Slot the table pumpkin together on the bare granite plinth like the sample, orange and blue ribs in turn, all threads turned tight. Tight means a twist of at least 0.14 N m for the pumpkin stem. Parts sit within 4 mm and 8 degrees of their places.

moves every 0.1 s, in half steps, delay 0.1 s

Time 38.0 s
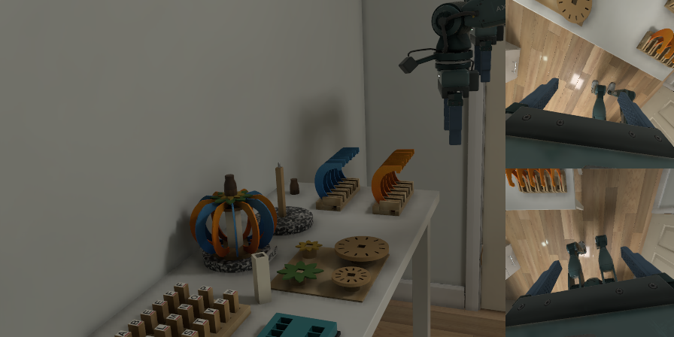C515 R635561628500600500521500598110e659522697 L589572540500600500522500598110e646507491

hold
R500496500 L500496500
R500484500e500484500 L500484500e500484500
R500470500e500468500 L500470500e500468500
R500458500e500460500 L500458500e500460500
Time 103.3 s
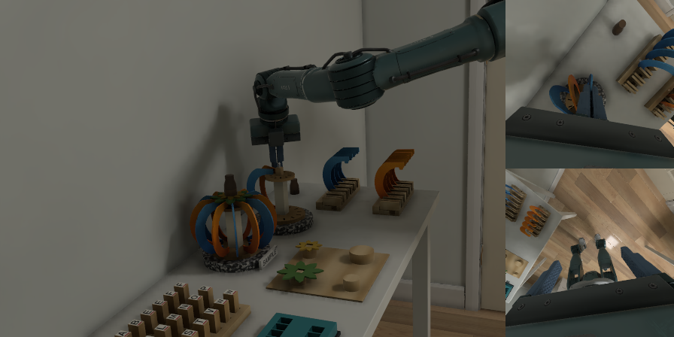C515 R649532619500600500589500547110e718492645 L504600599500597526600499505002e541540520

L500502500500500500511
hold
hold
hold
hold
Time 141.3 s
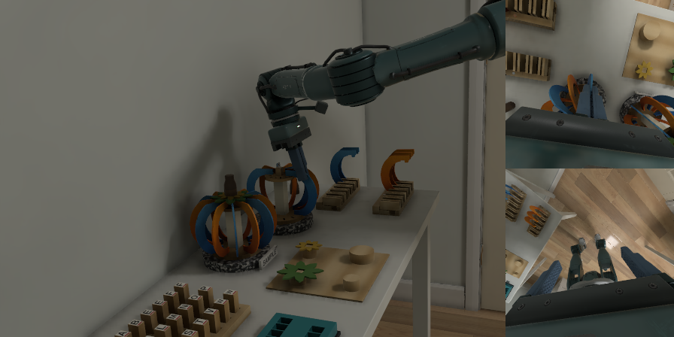C515 R649532619500600500589500547110e718492645 L519600577523597488455500411002e541539518

hold
hold
hold
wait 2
L501468502500498500500
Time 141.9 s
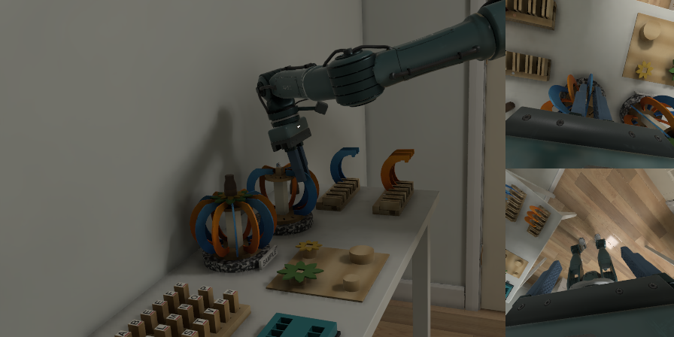C515 R649532619500600500589500547110e718492645 L519600577523597488455500411013e541539518

L505440504500492500500
L518450511500472500500
L532478519500452500500
L540496525500440500500
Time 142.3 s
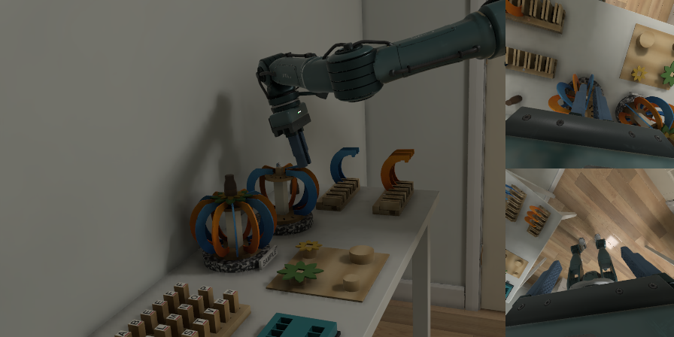C515 R649532619500600500589500547110e718492645 L521591579524597492469500405013e540536516

L543502526500434500500
L543504526500434500500
L543504526500434500500
L541504527500434500500
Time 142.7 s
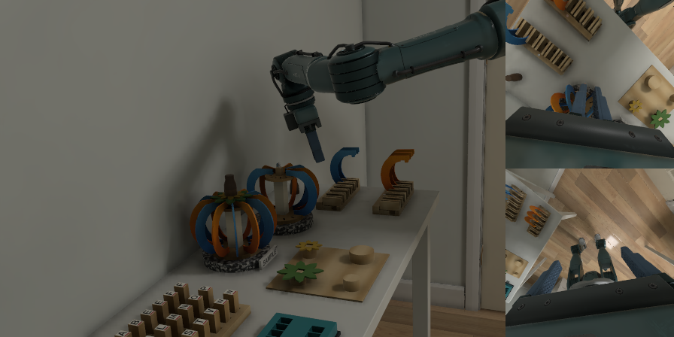C515 R649532619500600499589500547110e718492645 L531592585524597504517500402013e541537511

L540504525500434500500e499492487
L540504525498432501500
L540502525498432501500
L540504525500434500500
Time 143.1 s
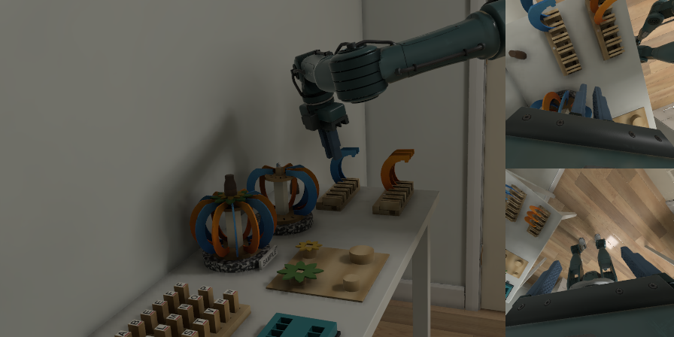C515 R649532619500600499589500547110e718492645 L539592591518597515563500423013e541536509

L539504524500434500500
L539504524499432498500
L540504525499432498500
L537504525500434500500
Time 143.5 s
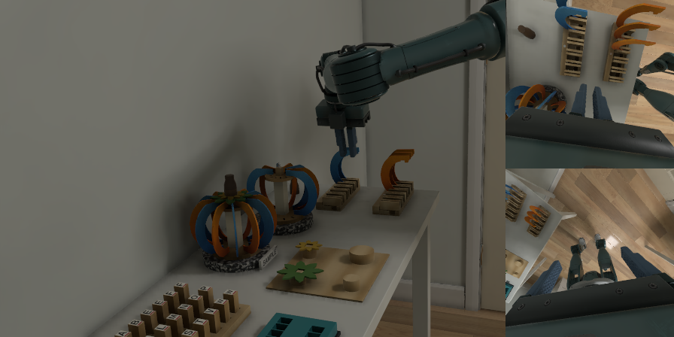C515 R649532619500600500589500547110e718492645 L548593597509597522593500464013e541538511

L538504522500434500500
L538504522499432498500
L538506522497432499500
L538506522497434499500
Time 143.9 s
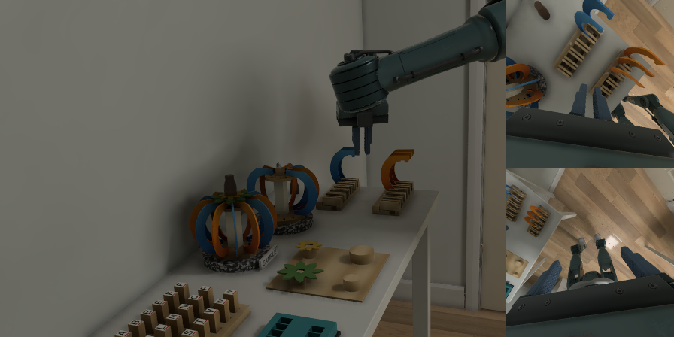C515 R649532619500600500589500547110e718492645 L556594602497597523599500514013e542543518

L540504521499434498500e510522550
L540504521500432500500
L540504521500432500500
L539504519499434498500
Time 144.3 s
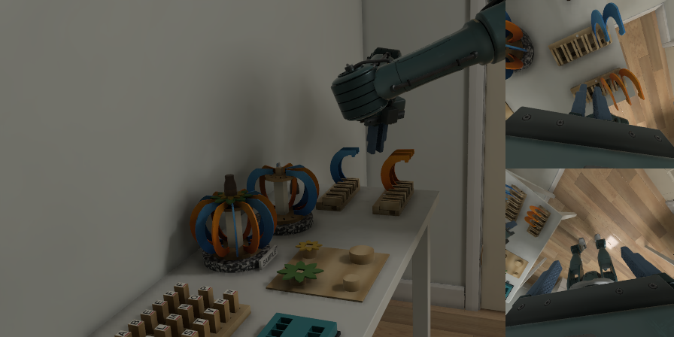C515 R649532619500600500589500547110e718492645 L565595607486597518580500560013e545549530

L536504519499436498500
L531502514500448500500
L524502509500462500500
L512502505500478500500
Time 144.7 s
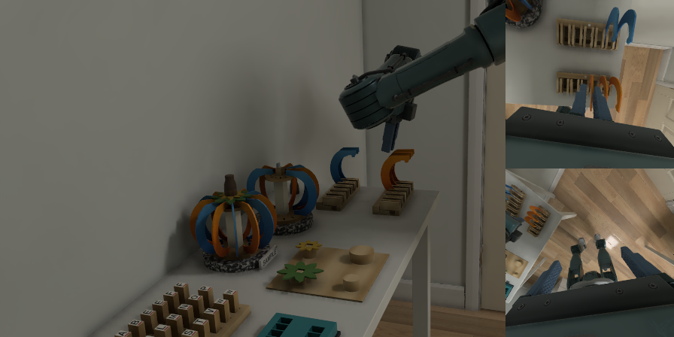C515 R649532619500600500589500547110e718492645 L572596611480597511547500588013e550555540

hold
hold
hold
hold
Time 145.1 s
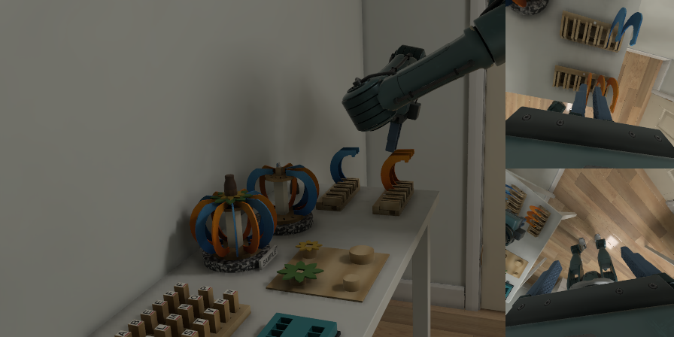C515 R649532619500600500589500547110e718492645 L573596611480597510542500591013e550555541

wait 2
L501516502
L503534501
L502538499
L499532498
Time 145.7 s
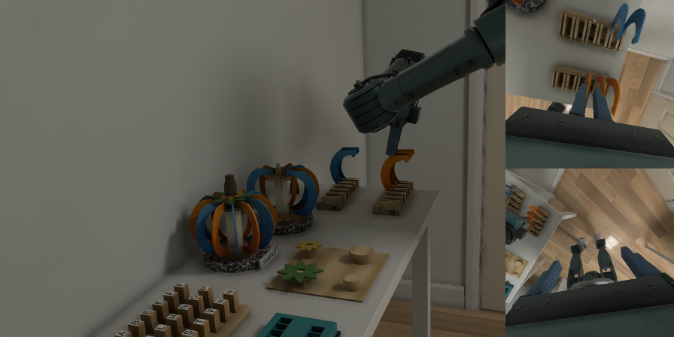C515 R649532619500600500589500547110e718492645 L573601611480598509542500591013e551557540

L500518500
hold
hold
L500500500500500500487
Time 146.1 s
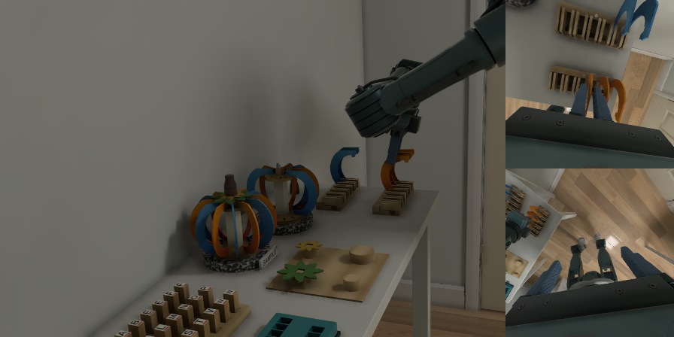C515 R649532619500600500589500546110e718492645 L573604611480597510542500591013e551558539

hold
hold
hold
hold
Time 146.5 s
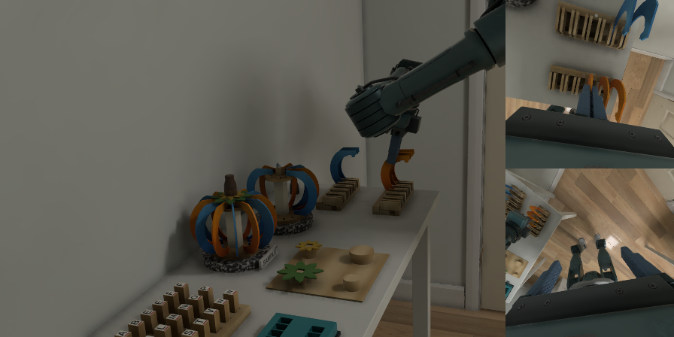C515 R649532619500600500589500547110e718492645 L573604611480597510542500591002e551558539

hold
L500464500e491480508
L498428501
L498406501499502498500
L497398499499504498500e479442516
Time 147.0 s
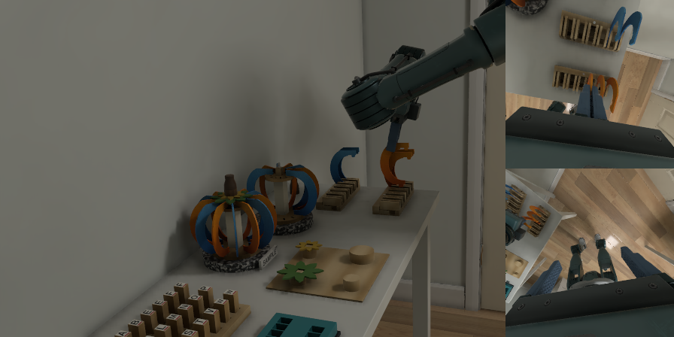C515 R649532619500600500589500547110e718492645 L573591611481598510542499591002e549553542

L490402494498516501500e469418506
L484414488497530499500e467420487
L476442482498548497500e469436462
L468470477498560497500e474460443
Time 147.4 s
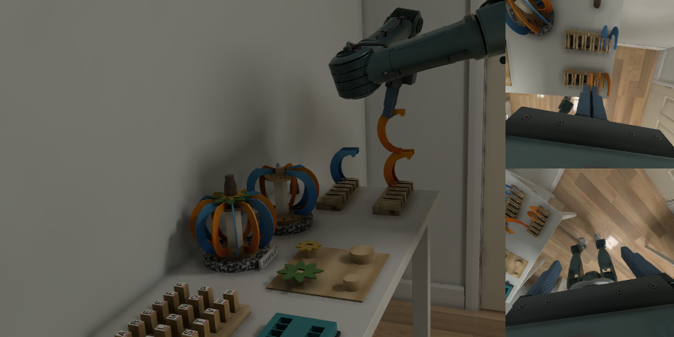C515 R649532619500600499589500546110e718492645 L570573609484598513562500578002e542536539

L464488474498566497500
L466496473496568498500
L466500473497568499500
L463500473497568499500
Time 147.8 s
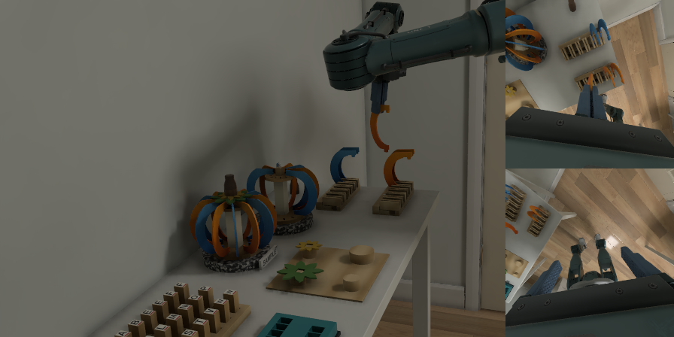C515 R649532619500600499589500547110e718492645 L563571603494598517592499538002e540533525

L465500472496568500500
L465502472496570500500
L465500472496570500500
L465500472497568502500
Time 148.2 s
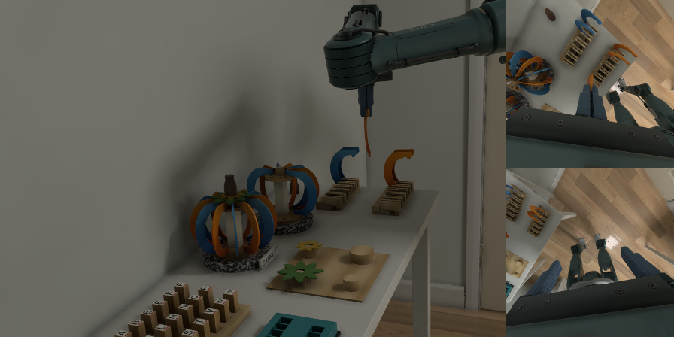C515 R649532619500600499589500547110e718492645 L555571596503599514599499486002e539530516

L464500470497568502500
L464500470497570502500
L464500470497570502500
L462500471497568502500
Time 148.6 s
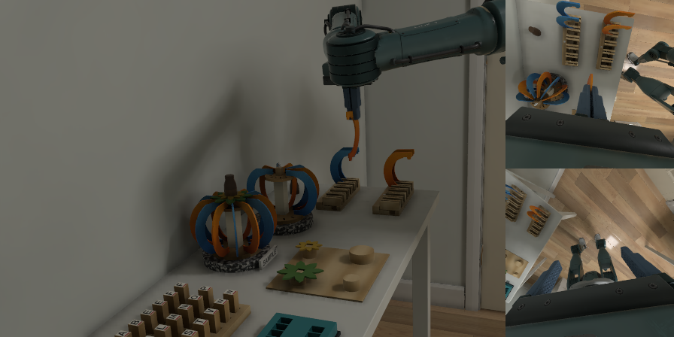C515 R649532619500600499589500546110e718492645 L547571589508599509579499438002e539529511

L462500469498568504500
L462500469499570505500
L462498471499570505500
L462498471498568504500
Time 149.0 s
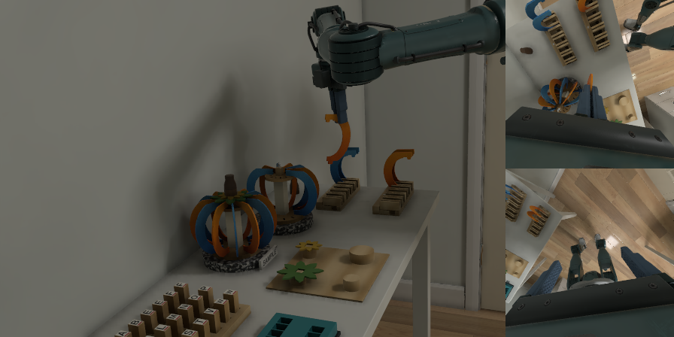C515 R649532619500600500589500547110e718492645 L539571582508600503537500407002e540528507

L462500471499568503500
L462500471500570504500
L462500469500570504500
L461500472500568504500
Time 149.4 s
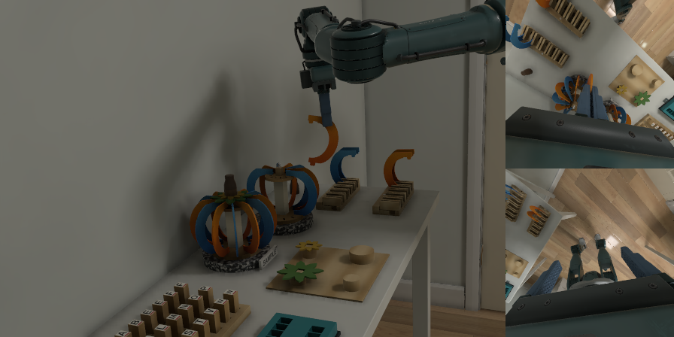C515 R649532619500600500589500547110e718492645 L531571576506600499485500401002e540526503

L461500472500568504500
L461500472502570503500
L462498474502570503500
L464498474502566503500
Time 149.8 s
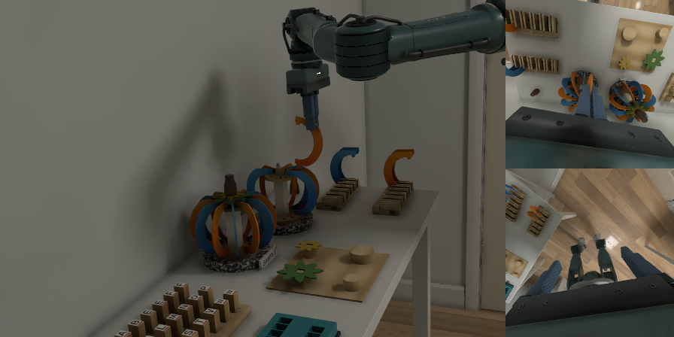C515 R649532619500600500589500547110e718492645 L522571569502600498438499422002e541525499

L469500478503554501500
L478500485503540501500
L488500491501522502500
hold
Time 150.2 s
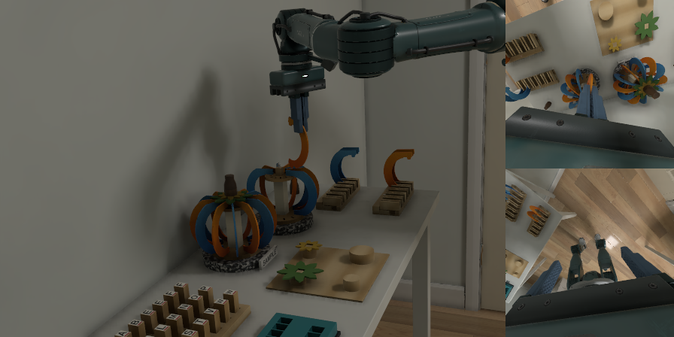C515 R649532619500600500589500547110e718492645 L517571565500600499417499445002e542523496

hold
hold
L496522509489500493500e492510530
L492546514479500487500e486522564
L489558520475500484500
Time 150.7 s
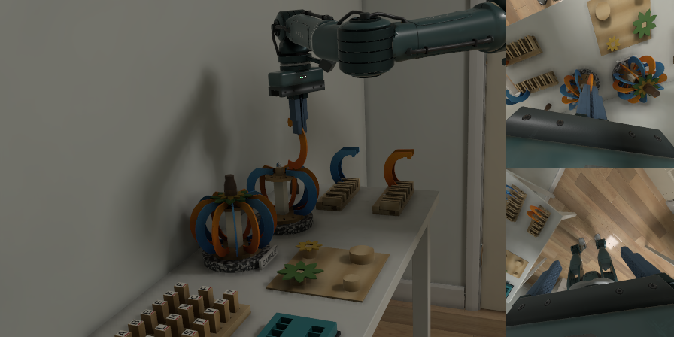C515 R649532619500600500589500546110e718492645 L517574566504600493417500445002e540526503

L488562519475500484500
L490572515483502491500
L492578514494502497500
L494566510
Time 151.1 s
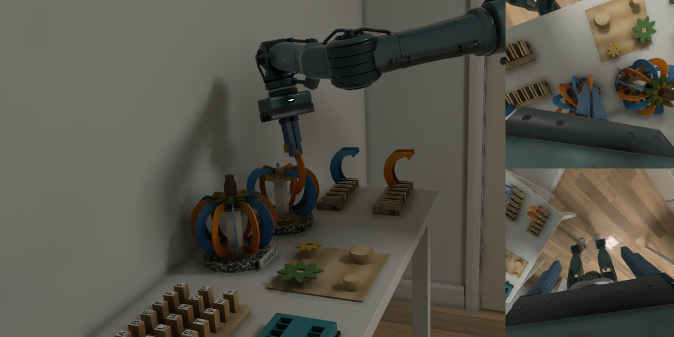C515 R649532619500600500589500547110e718492645 L514589570514597478416500446002e539533516

L497546506
L499522503
L498506501
hold
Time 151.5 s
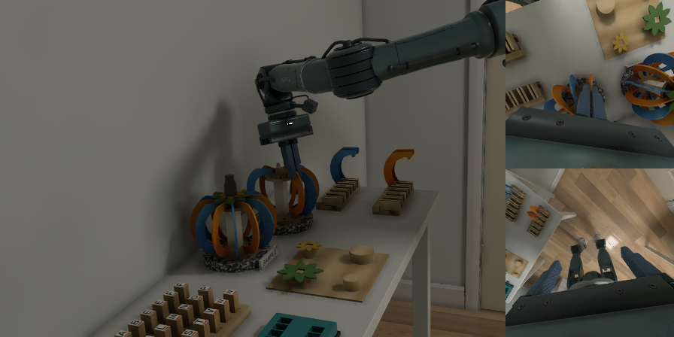C515 R649532619500600500589500547110e718492645 L514597572514597478416500446002e540535517

hold
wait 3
L501504502
L501510502500498500500
L500514500
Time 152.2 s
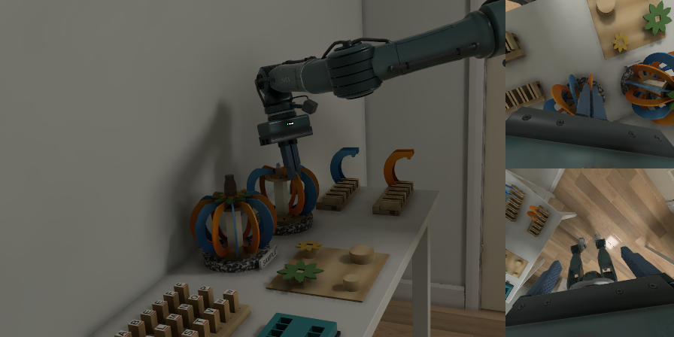C515 R649532619500600500589500547110e718492645 L514598572514597478416500445002e540536518

L500514500
L500508500
L500502500
hold
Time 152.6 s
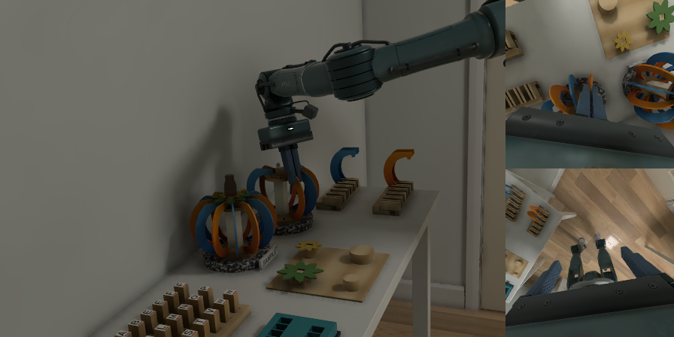C515 R649532619500600500589500547110e718492645 L514600572514597479417500445002e540536518

hold
L500502500500500500511
hold
L500500500
hold
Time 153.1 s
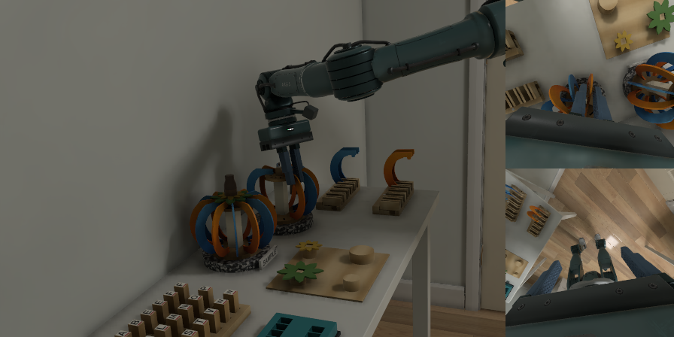C515 R649532619500600500589500547110e718492645 L514600572514597478417500445013e540536518

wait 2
L501468502500498500500
L503440505500492500500
L510450517500472500500
L519476529500452500500
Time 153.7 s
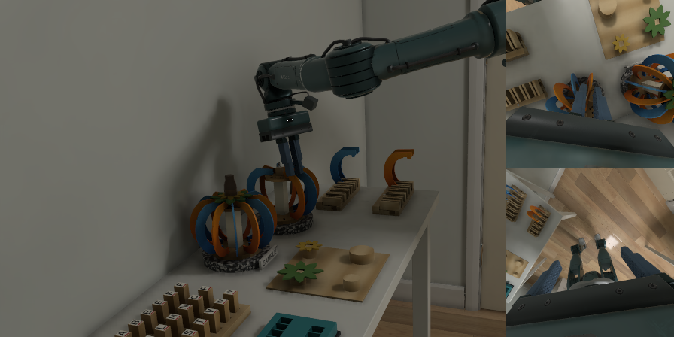C515 R649532619500600500589500547110e718492645 L514592573515597480420500440013e540534518

L523494535500442500500e500498512
L524502537500436500500
L523502540501434502500
L523504540500432500500
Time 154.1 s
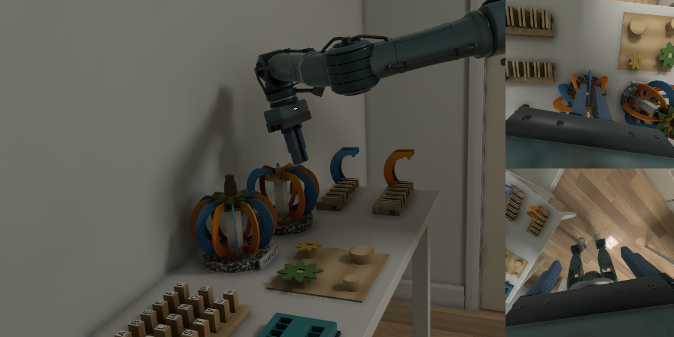C515 R649532619500600500589500547110e718492645 L519591581522597488454500411013e540535520

L524504542500432500500
L523506540501434502500
L523504540501434502500
L520504539500432500500
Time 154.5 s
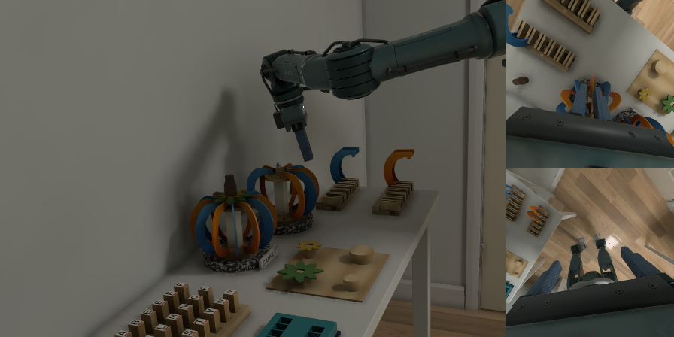C515 R649532619500600500589500547110e718492645 L524592590524597501504500400013e540537521

L520504539500434500500
L520504539500434500500e500500500
L521504541498432501500e500498504
L520502539498432501500
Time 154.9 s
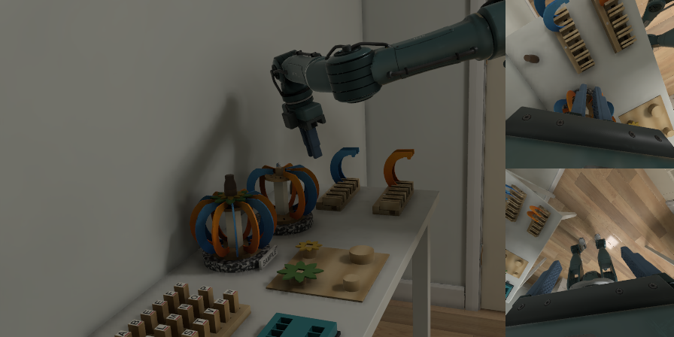C515 R649532619500600500589500547110e718492645 L528593599521597512552500415013e540537521

L520504539500434500500
L517504538500434500500
L517504538500434500500
L519504537498432501500
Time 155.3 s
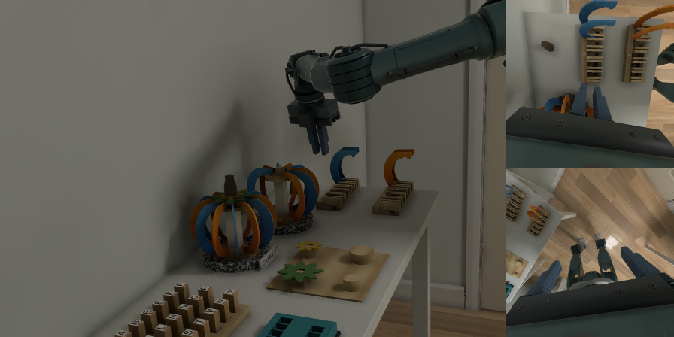C515 R649532619500600500589500547110e718492645 L532593608512597520587500451013e541539523

L519504537498432501500
L518502536500434500500
L518502536500434500500
L518504536500432500500e507506537
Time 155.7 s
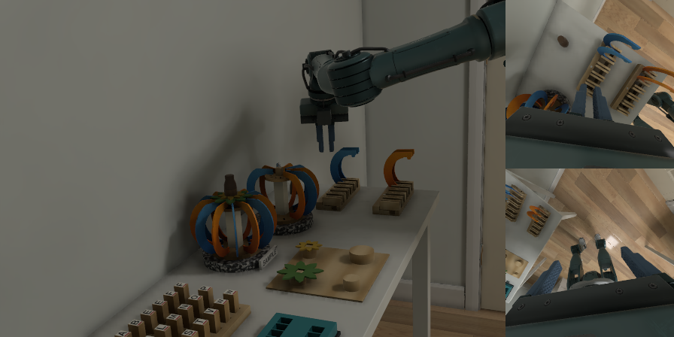C515 R649532619500600500589500547110e718492645 L536594616500597523600500500013e542541530

L518504536500432500500
L517504534499434498500
L519504533499434498500
L517502534500432500500
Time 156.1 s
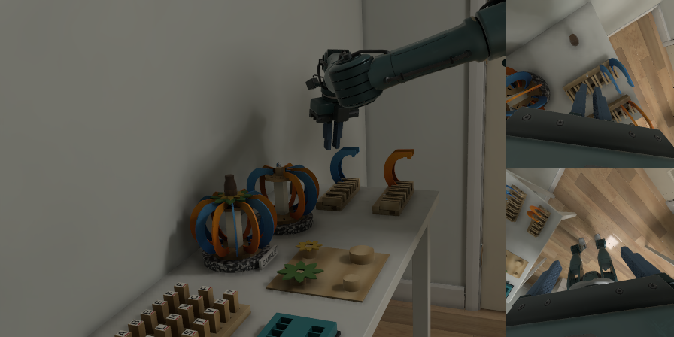C515 R649532619500600500589500547110e718492645 L540595624490598519587499549013e545544539

L519502533500434500500
L518504531500436500500
L515504526500446500500
L511502519500462500500
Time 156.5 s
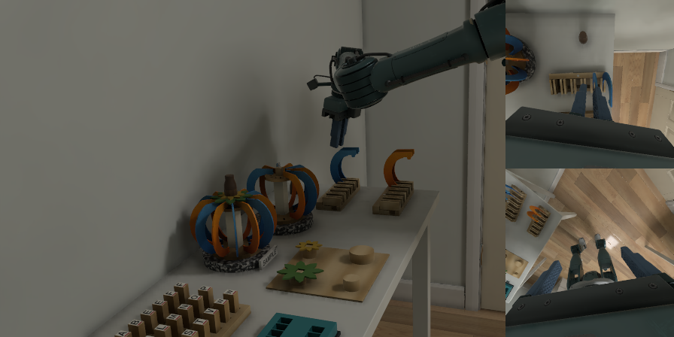C515 R649532619500600500589500547110e718492645 L544596631482598512553499585013e550546551

L506500510500480500500
hold
hold
hold
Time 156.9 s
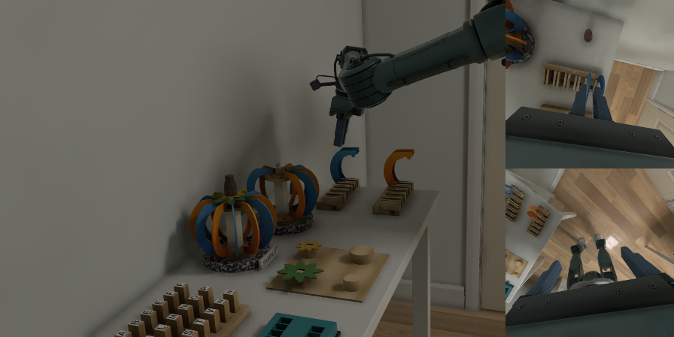C515 R649532619500600500589500547110e718492645 L545596633480598510542500591013e551546553

hold
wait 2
L500518500e500500500
L502536499
L502540499
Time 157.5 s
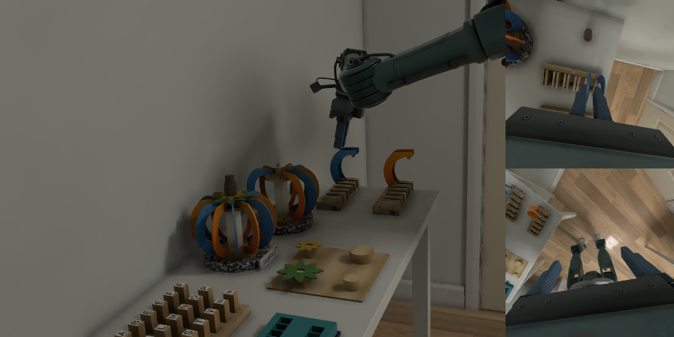C515 R649532619500600500589500547110e718492645 L545600633480598510542500591013e551547553

L500534500
L500518500
L500504500
L500500500
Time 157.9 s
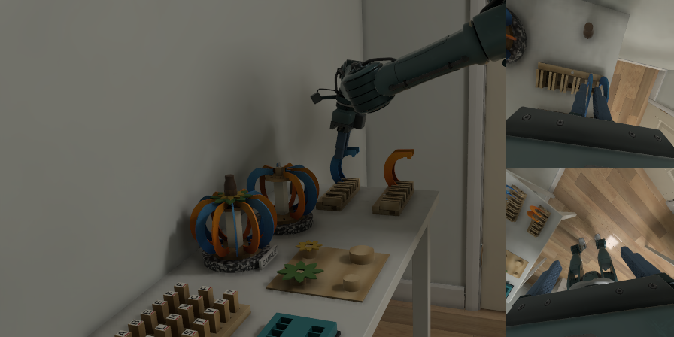C515 R649532619500600500589500547110e718492645 L545604633480598510542500591013e552549553

L500500500500500500487
hold
hold
hold
hold
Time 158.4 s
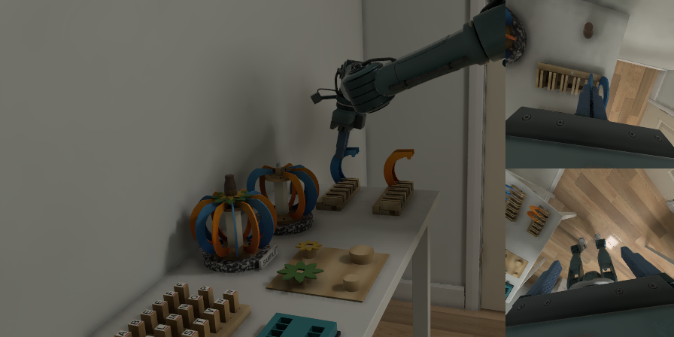C515 R649532619500600500589500547110e718492645 L545604633480598510542500591003e552549553

hold
L500466500
L498430501
L497406499500498500500
L497400495499496498500
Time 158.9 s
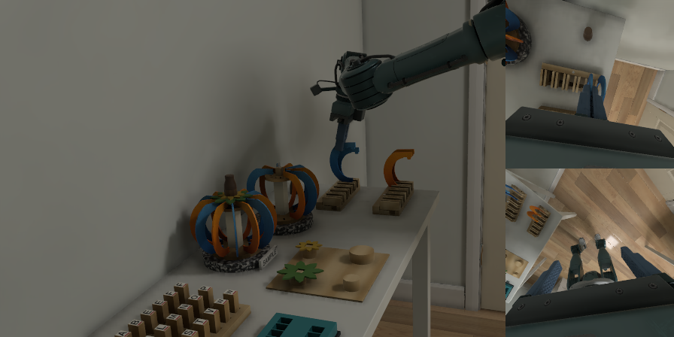C515 R649532619500600500589500547110e718492645 L545594633480598510542499591002e550544553

L489404481499486498500e483454498
L480414465498472497500e481460488
L468440444497454495500
L458466427499440494500
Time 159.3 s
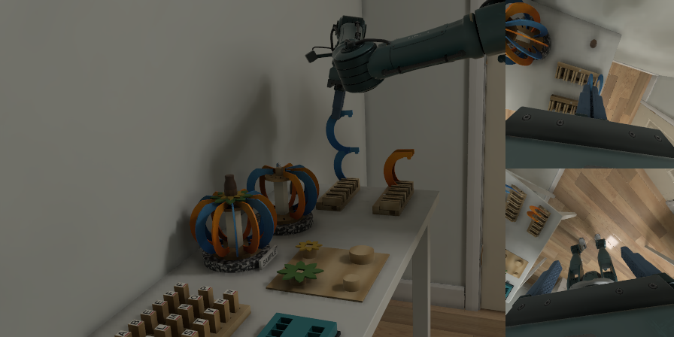C515 R649532619500600499589500547110e718492645 L542574627481598506527499596002e547537550

L454486420499434494500
L454496420499432494500e477490440
L456500419500434493500e477482435
L457500421500434493500e482488432
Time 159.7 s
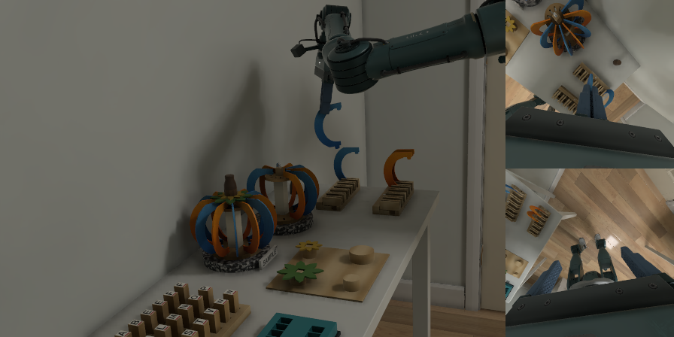C515 R649532619500600499589500547110e718492645 L532571609485599497477499597002e542535536

L455500422501432495500e487496434
L455500422503432494500e489492433
L455500422503434494500
L455500422504434495500
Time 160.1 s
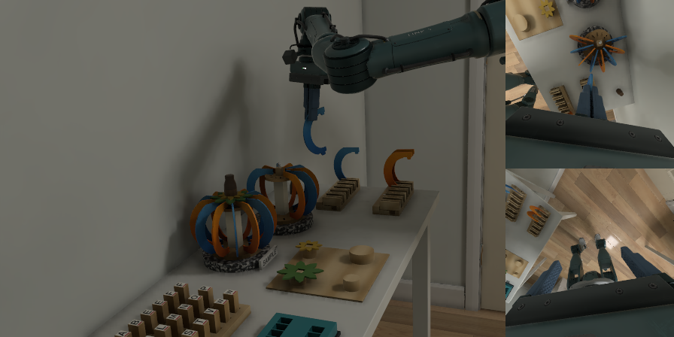C515 R649532619500600499589500547110e718492645 L523571591493600494432500573002e539533521

L456500424505434497500
L456500424505434497500
L456500424505434497500
L458498427504436500500
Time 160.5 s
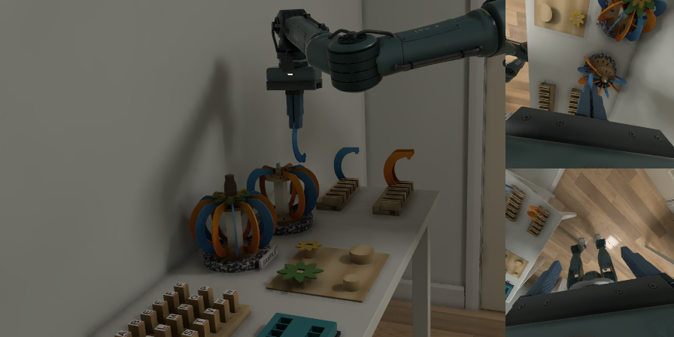C515 R649532619500600499589500547110e718492645 L514571574498600496405500530002e540529505

L463498440504448500500
L472500456503462501500
L484500477500480500500
L496500493500494500500
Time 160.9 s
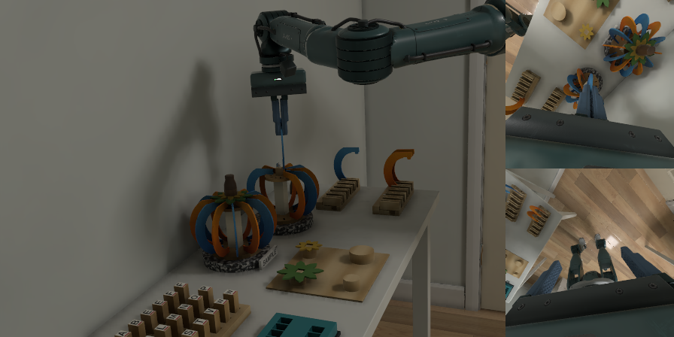C515 R649532619500600499589500546110e718492645 L507571562500600498400499495002e542526497

hold
hold
L501522509488500500500
L499546519474500499500
